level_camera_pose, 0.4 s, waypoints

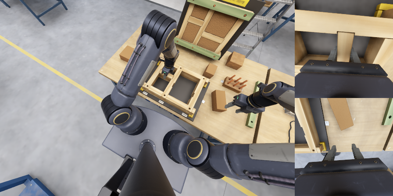R 488 563 152, 0 100 0, 89 0 -47, 51. L 151 699 469, 1 100 -1, 53 0 85, 38. Base. Head 28 69. Camera 755, 0 93 36, 100 0 0
R622641288500600500589500453051 L538675367501600499553500585038 B500500500 E500500

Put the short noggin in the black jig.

L538675367501600499553500585051
